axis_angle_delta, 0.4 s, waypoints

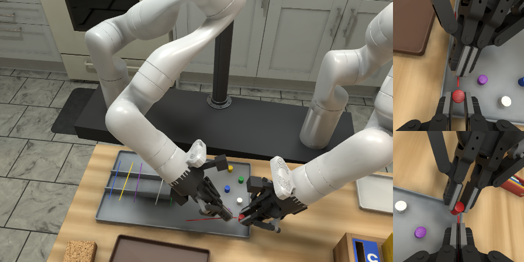R 450 79 870, 18 73 -66, 89 17 42, 1. L 445 140 866, 11 -59 -80, -98 -18 0, 13. Camera 825 90 1554, -66 -13 -74, -20 98 0

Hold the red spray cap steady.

right position: -0.1 0.4 0.0; gripper: 0.0
left rotation: 0.52 -0.84 -0.19 0.1; gripper: 0.0
